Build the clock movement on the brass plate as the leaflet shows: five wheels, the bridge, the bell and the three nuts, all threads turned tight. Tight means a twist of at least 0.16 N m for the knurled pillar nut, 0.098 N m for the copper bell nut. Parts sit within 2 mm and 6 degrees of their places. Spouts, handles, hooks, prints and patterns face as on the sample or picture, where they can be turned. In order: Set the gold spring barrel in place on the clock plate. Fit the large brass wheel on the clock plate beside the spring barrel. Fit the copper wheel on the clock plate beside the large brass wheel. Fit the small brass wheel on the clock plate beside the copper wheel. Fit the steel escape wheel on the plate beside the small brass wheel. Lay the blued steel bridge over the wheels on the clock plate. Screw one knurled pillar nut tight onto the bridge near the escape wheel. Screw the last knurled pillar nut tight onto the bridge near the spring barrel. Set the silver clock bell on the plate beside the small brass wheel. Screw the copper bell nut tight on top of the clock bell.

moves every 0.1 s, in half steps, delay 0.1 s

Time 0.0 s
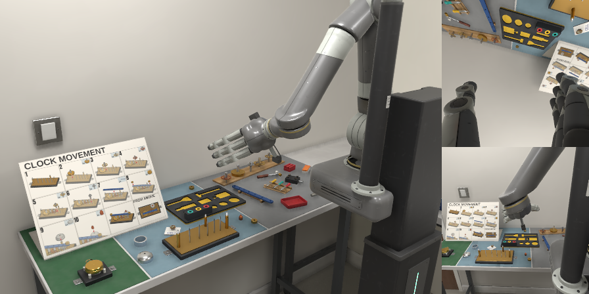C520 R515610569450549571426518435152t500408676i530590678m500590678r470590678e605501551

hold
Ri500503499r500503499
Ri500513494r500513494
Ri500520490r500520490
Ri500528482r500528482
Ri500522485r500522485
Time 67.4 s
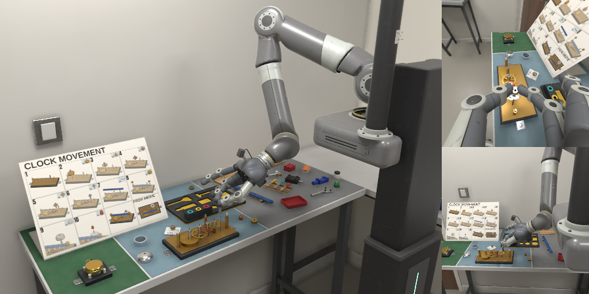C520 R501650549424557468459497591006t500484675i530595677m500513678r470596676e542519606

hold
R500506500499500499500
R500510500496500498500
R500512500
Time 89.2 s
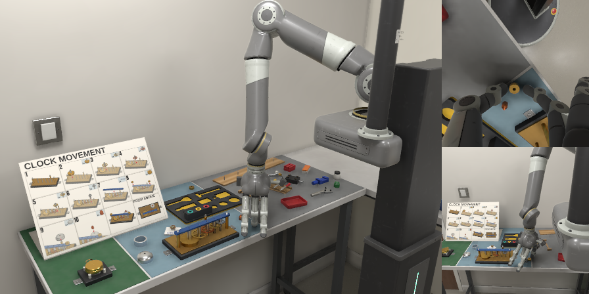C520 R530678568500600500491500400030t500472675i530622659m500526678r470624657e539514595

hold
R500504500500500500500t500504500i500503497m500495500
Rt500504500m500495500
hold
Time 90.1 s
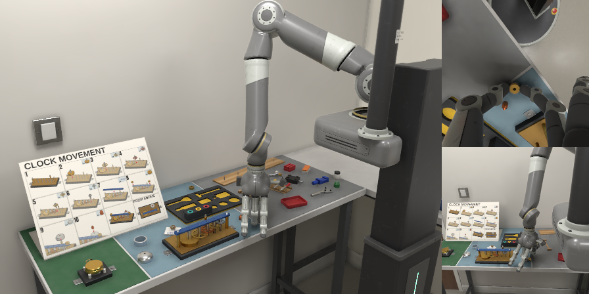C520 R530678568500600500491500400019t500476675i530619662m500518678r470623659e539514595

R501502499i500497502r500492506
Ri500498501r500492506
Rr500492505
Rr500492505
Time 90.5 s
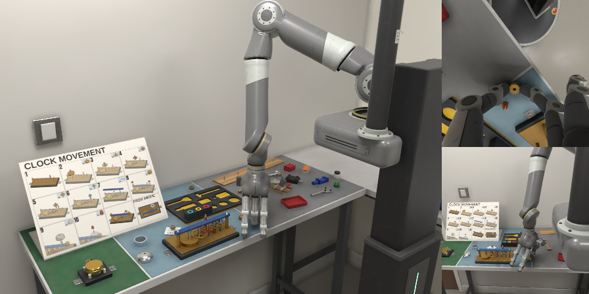C520 R530678569500600500491500400018t500476675i530610669m500518677r470613666e539514595

R501492499
R501476499i500505497r500493504
R500452500
R500428500
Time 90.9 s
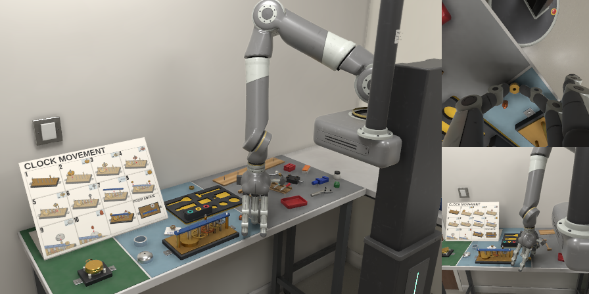C520 R530676568500600500491500400018t500476675i530606672m500518677r470605671e540512594

R496422496500506500500
R485432492500514500500
R474450486500524500500
R464464482499532499500
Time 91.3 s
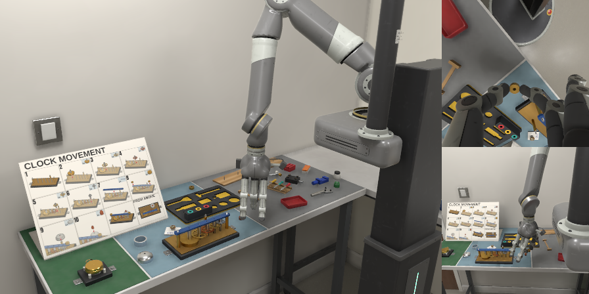C520 R528660567499600500486500401018t500476675i530610669m500518677r470601673e549497590

R461474479499536499500
R458476479500538500500
R458476479500538500500
R461478479500536500500
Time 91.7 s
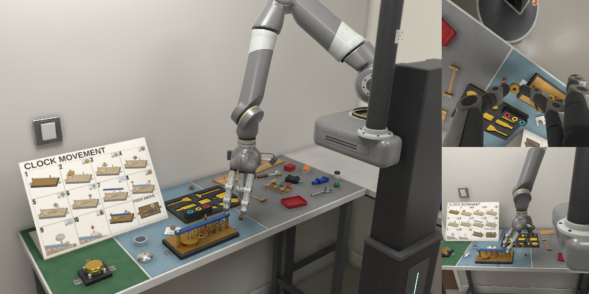C520 R521654564500600500464500407018t500476675i530610669m500518677r470601673e551495591

R461480479500536500500
R458482479500536500500
R458484479500536500500
R462486480500536500500
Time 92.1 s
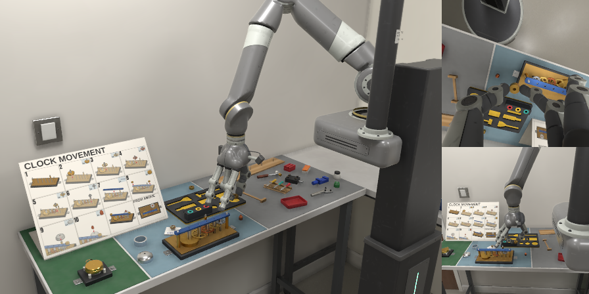C520 R511649558500600500436500423018t500476675i530610669m500518677r470601673e550494589

R468500483499530501500
R478524488499520501500
R487538495500510500500
R496538498
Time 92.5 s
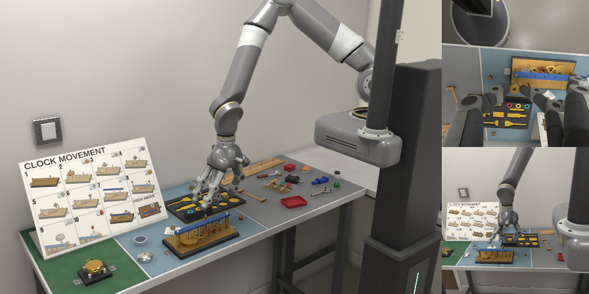C520 R504650555500600500420500439018t500476675i530610669m500518677r470601673e547497586

R500526500
R503512500
hold
hold
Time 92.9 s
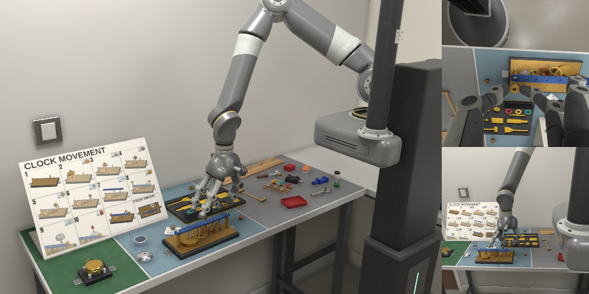C520 R503656554500600500420500440018t500476675i530610669m500518677r470601673e543501584

hold
R504502496
R507506490503500500500
R510508488
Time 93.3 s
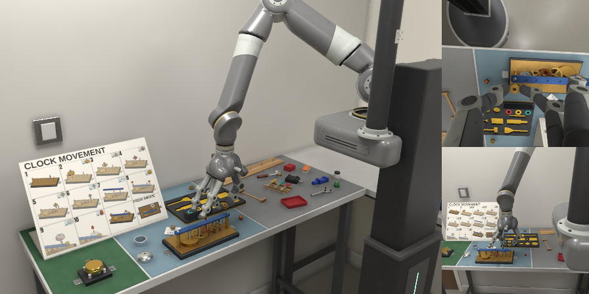C520 R504656554500600500420500440018t500476675i530610669m500518677r470601673e543501584

R509508486
R504506493
R501506499
R500506500
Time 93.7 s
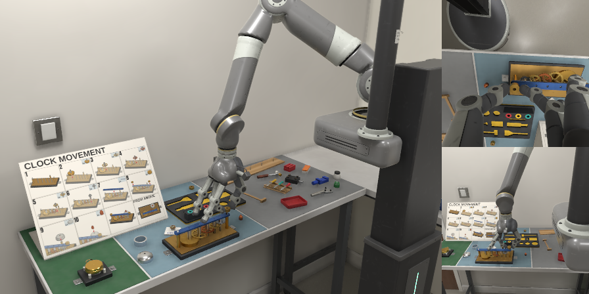C520 R505658552500600501420501440018t500476675i530610669m500518677r470601673e542501580

R500506500
R500504500
R501504501500504500500
R499502501500526500500
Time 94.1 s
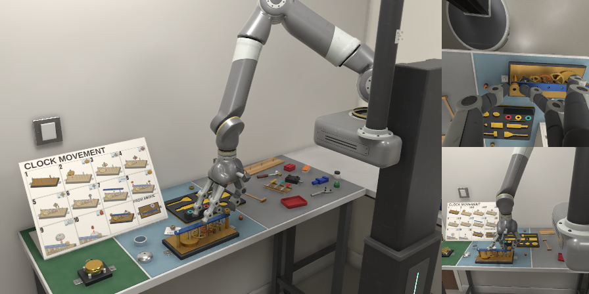C520 R505659552500600501420501440018t500476675i530610669m500518677r470601673e541502580

R499500501500548500500
R500500500500566500500
R500500500500578500500
R499500501500582500500e499496479
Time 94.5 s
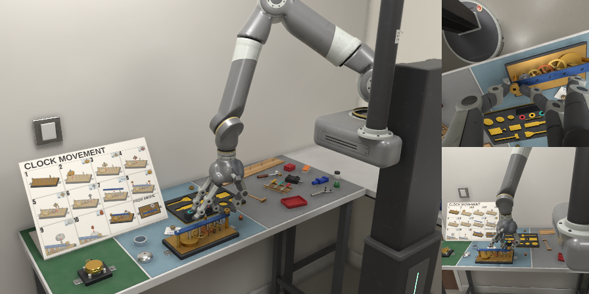C520 R505659552501600501403501477018t500476675i530610669m500518677r470601673e541502577

R499500501500582500500
R499500501500572500500
R499500501500558500500
R500500500500534500500
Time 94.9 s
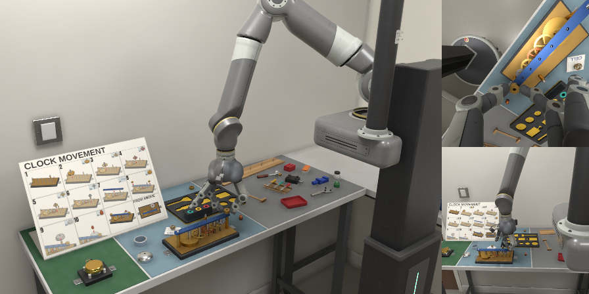C520 R505659552502600501406501534018t500476675i530610669m500518677r470601673e540501572

hold
hold
Ri500501499m500496499r500499500
Rt500501500i500501500m500499500
Rt500499500m500501500r500501500
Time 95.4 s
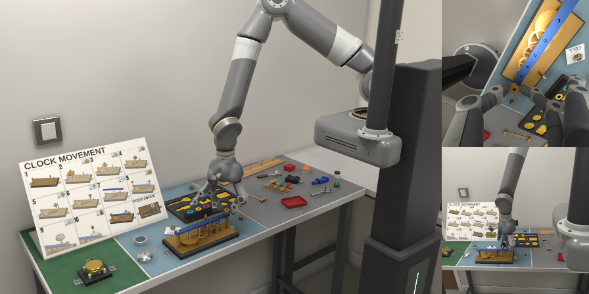C520 R505659552502600501410501543018t500476675i530609670m500518677r470600674e540500571

Rt500498500i500501499m500502500r500501500
hold
Ri500498501
R499500501501500501500
R486500505501500504500i500498502
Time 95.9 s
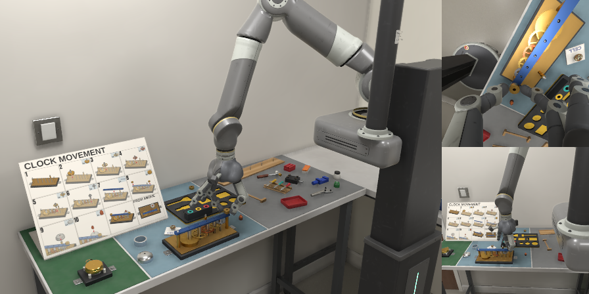C520 R505659552502600501410501543022t500474675i530609669m500520678r470601673e540500571

R474498508501500510500i500499501
R467498500
R466498490t500506499i500502499
R488502484t500510498
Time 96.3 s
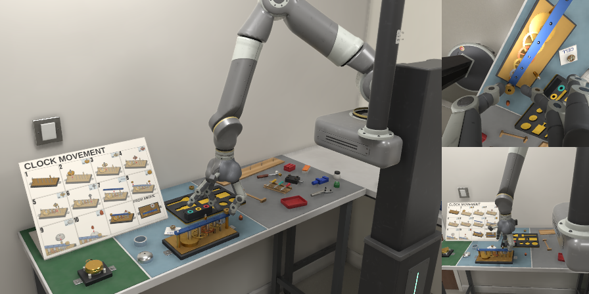C520 R502659552498600501410497543031t500466677i530607671m500520678r470601673e540500569

R518504481t500512497
R540502487t500511497
R547500500t500505499i500503498m500502500r500505497
R536500513t500500501i500509494r500514491
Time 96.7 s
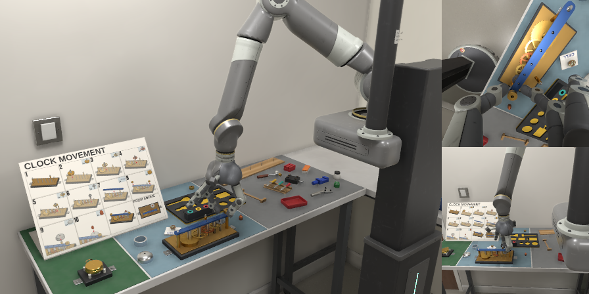C520 R504659549497600502410497543021t500476675i530610669m500520678r470601673e541499565

R529502522t500497502i500508494m500501500r500515490
R533502524t500497501i500507495m500495499r500512492
R535502520i500506495m500491498
R509502519m500488497
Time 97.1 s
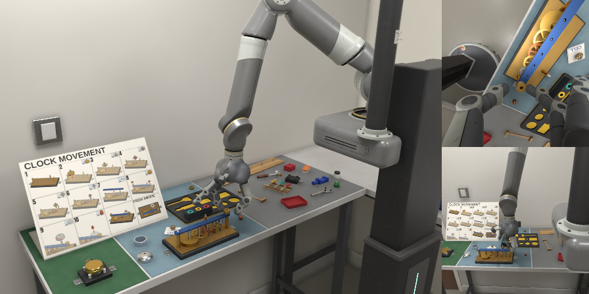C520 R510659552496600502410496543033t500476676i530616664m500532680r470615665e542497564

R478500520m500486497e496510539
R460500516m500490497
R457500504i500504497m500497499r500501499
R465498486i500505496m500503501r500504497
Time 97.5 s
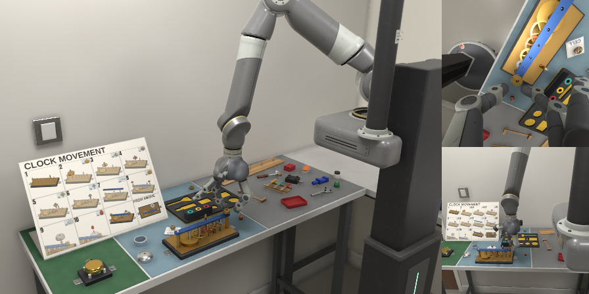C520 R507659556497600502410496543021t500475676i530617664m500519677r470618663e542498570

R473498476i500505496m500505502r500505496
R464498476i500504497
R465500480t500508499r500501499
R488500481t500512498
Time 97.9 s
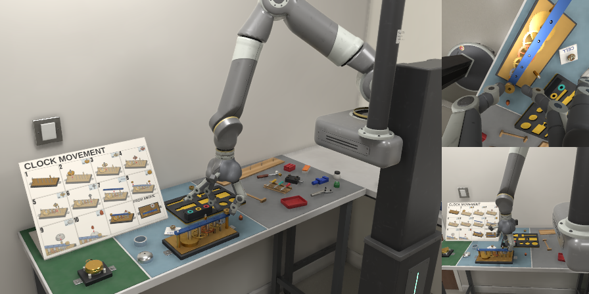C520 R502659552498600501409497542033t500466677i530622660m500522678r470623659e540500570

R519502482t500513497r500500499
R539502489t500511497r500501499
R545500499t500505499
R536500513t500498501i500502498
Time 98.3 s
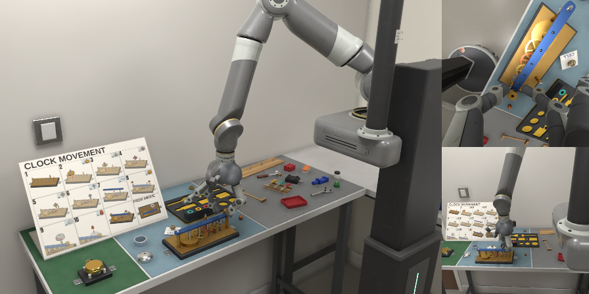C520 R504659549497600502410497543023t500477675i530622660m500523678r470619662e540499566

R528500521t500496501r500505496
R533502524t500496501i500503497
R532502520m500491498r500505496
R508502520i500504496m500488497r500502498
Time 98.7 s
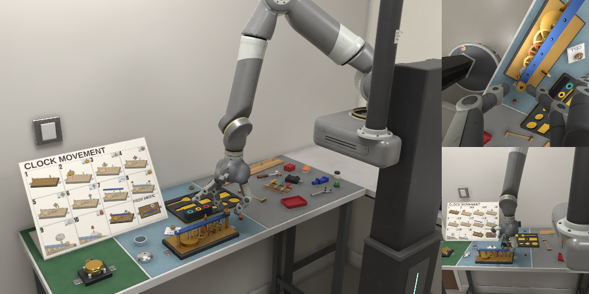C520 R510659552496600502410496543033t500476676i530621660m500532680r470622659e542497565

R479500522m500486496
R461500514m500489497r500501499
R458500501i500505496m500499500r500503497
R465498489m500503501
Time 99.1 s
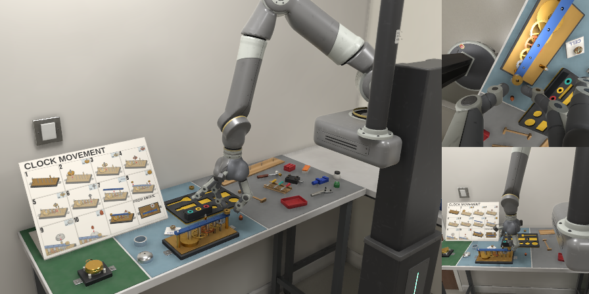C520 R507659556497600501410497543021t500475676i530621660m500520677r470622660e542498569

R471498481
R465500478i500501499m500503501
R464500479t500508498
R487500480t500512497
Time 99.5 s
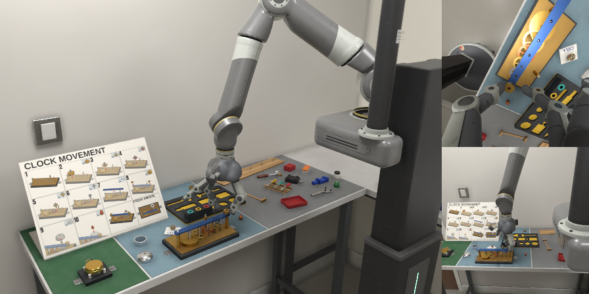C520 R502659553498600501409498542033t500466678i530625656m500522678r470622659e540500570

R520502481t500513497
R540502487t500511497
R544500500t500504499r500504496
R536500513t500499501
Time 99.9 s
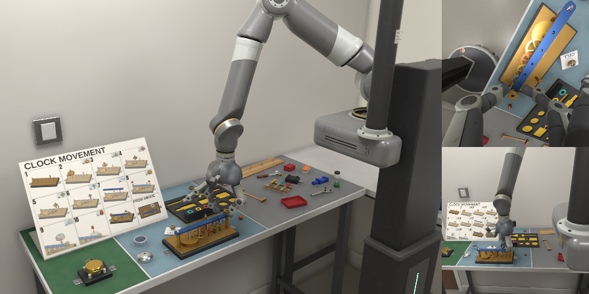C520 R504659549497600502410497543023t500477675i530625657m500523678r470622660e540499565

R528500521t500496501
R532502522
R532504520m500491498r500503498
R509502522m500488497e501504524
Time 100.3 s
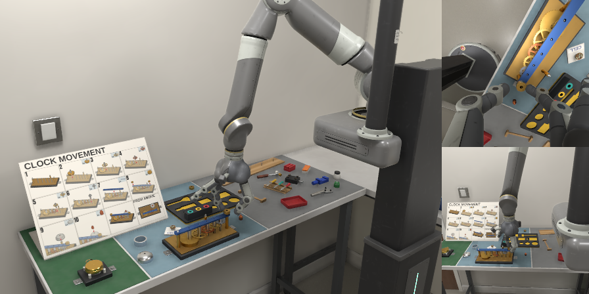C520 R510659552496600502410496543033t500476675i530625657m500532680r470622659e542497564

R479500522m500487497r500503497e497510541
R460500516m500490497r500501499
R458500501m500499500
R465498486m500503501
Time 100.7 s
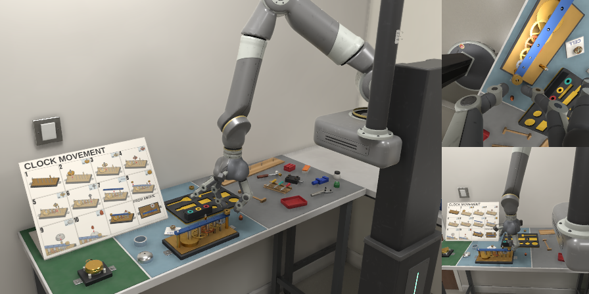C520 R507659556497600501410496543022t500474676i530625657m500520677r470625657e542498570

R472498479
R465500478m500503501
R465502480t500508499
R487502480t500511498
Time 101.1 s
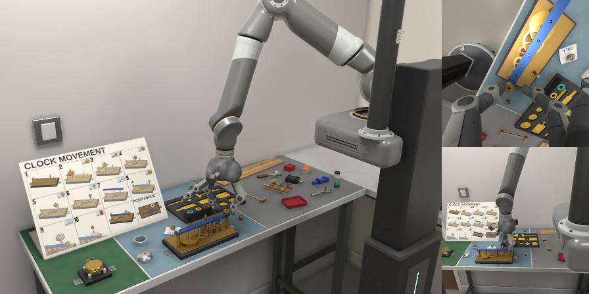C520 R502659553498600501410498542033t500466677i530625657m500522678r470624657e540500571

R516504479t500513498
R520502487t500510498
R510498493t500503499
Rt500498500
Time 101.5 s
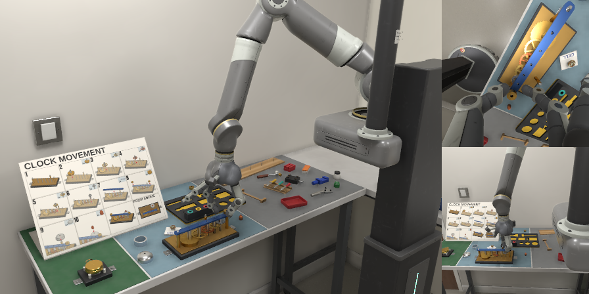C520 R502659549497600501410497543023t500477676i530625657m500523678r470624657e540500567

hold
R504500502
R521500502
R535502505
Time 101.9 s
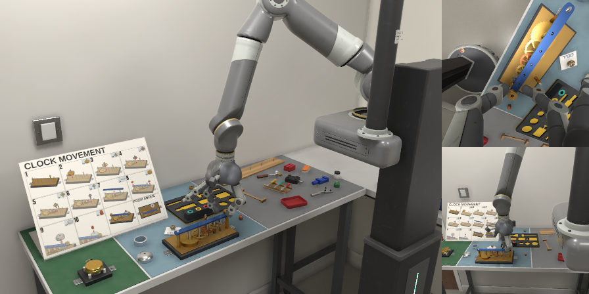C520 R502659548497600502410497543024t500476675i530625657m500523678r470624657e540500566

R535502514
R529500519
R532502522m500495499
R530502521m500491498
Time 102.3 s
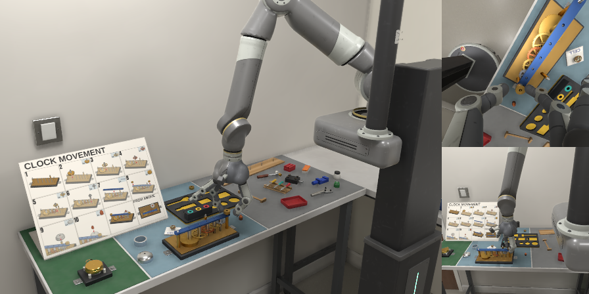C520 R508659551496600501409496542033t500475675i530625657m500531680r470624657e542497565

R509502522m500488497
R481502523m500486497
R461500514m500490497
R460500499m500499500
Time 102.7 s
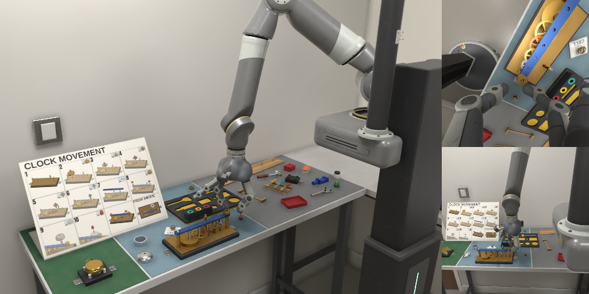C520 R510659556497600502410496543024t500475675i530625657m500522677r470624657e542497568

R468498486m500503501
R474498478m500505501
R467500476m500503501
R465500478
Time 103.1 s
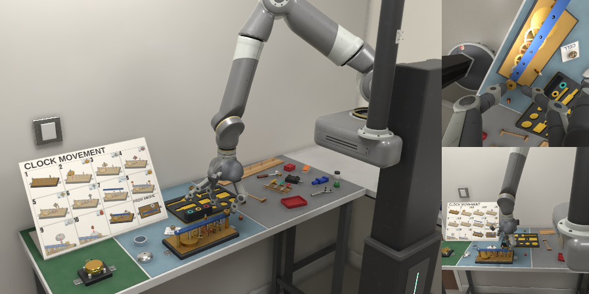C520 R503659554498600502410497543029t500470677i530625657m500522677r470624657e541500570

R489502480t500508499
R519502482t500509498
R536500491t500507499e506488483
R538500503t500502500e509488492
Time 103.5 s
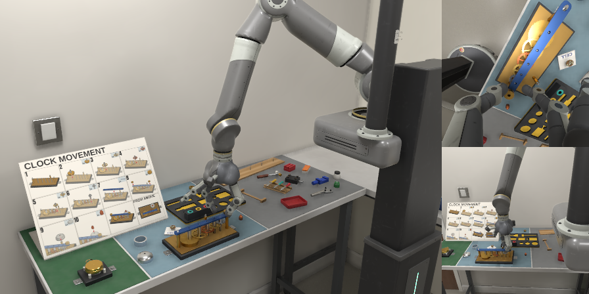C520 R502659549497600501410497543026t500474676i530625657m500523678r470624657e540500567

R531502515t500499500
R525500521
R530502524t500498500
R532502525m500495499
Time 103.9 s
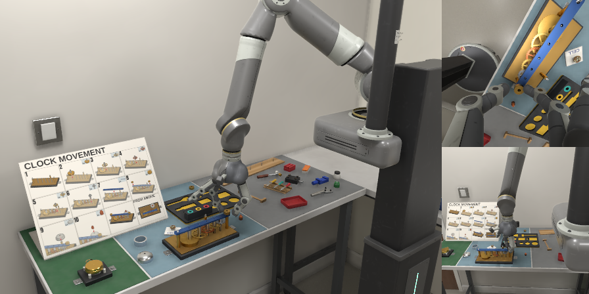C520 R507659551496600501409496542028t500476676i530625657m500528679r470624657e542498566

R512502527m500491498
R482502522m500490498
R463500510m500496499
R463500496m500501500
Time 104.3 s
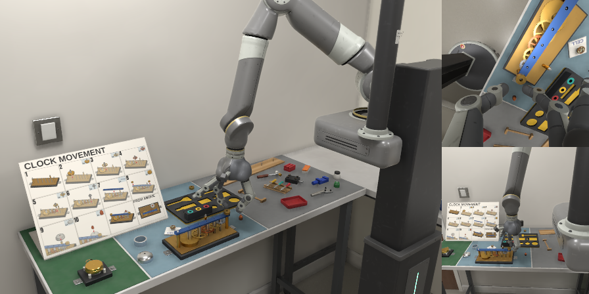C520 R509659556496600501410496542024t500475676i530625657m500523678r470624657e542497569

R471498483
R475498479
R467500473
R465502475
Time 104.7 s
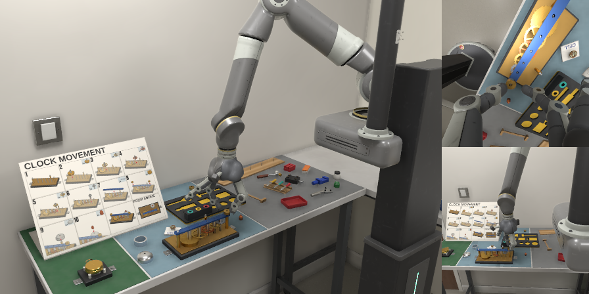C520 R504659555498600502410497543028t500471676i530625657m500523678r470624657e541500571

R484502474t500508499
R513502479t500510498
R536502491t500507499
R539500504t500501499
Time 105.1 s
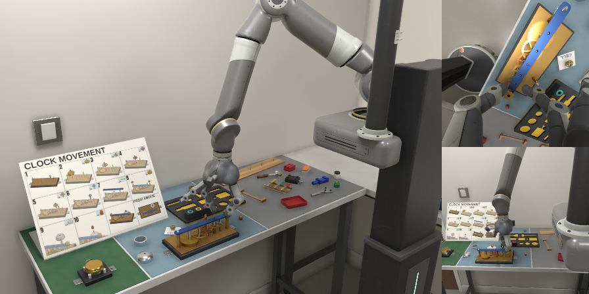C520 R501659549498600502410497543026t500474676i530625657m500523678r470624657e540500567

R532500514t500499500
R525500521
R529502525
R533502527m500495499
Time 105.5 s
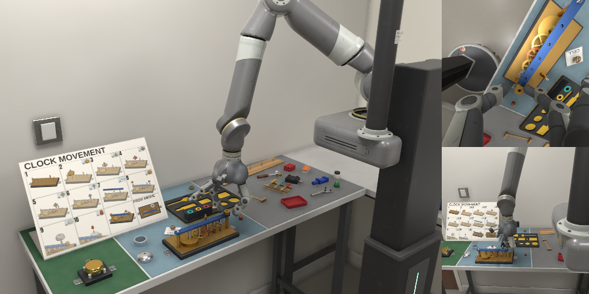C520 R508659551496600501409496542029t500475675i530625657m500528679r470624657e542497565

R510502526m500492499
R484502523t500499500m500491498
R478500515m500496499
Rm500499500
